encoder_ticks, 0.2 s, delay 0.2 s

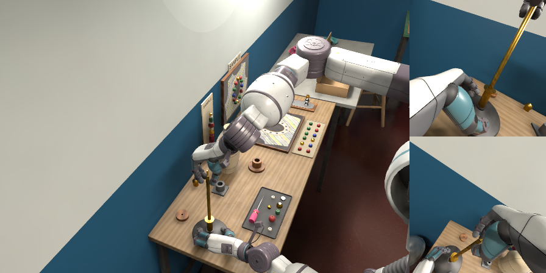R joints 109 4 -99 97 56 -83 94, 646 249 1080, 0 -3 -100, 100 6 0, 16, tips 21 40 153, 34 76 155, 9 77 154. L joints 1 19 -4 112 -10 -28 91, 628 258 815, 68 -50 -53, -66 -73 -15, 70, tips 24 -13 153, 30 -102 155, 8 -105 154. Torso joints 530. Base. Camera 127 926 1919, 48 -63 -61, -81 -59 -4
3292,2096,923,3151,2683,1101,3112,16,21,40,153,34,76,155,9,77,154,2059,2263,2002,3319,1938,1731,3079,70,24,-13,153,30,-102,155,8,-105,154,530,0,0,2048

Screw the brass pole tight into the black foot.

3284,2182,929,3159,2778,1400,2635,16,21,39,153,34,77,155,9,77,155,2061,2264,2000,3315,1942,1727,3079,69,21,-13,153,30,-103,155,6,-103,154,529,0,0,2048
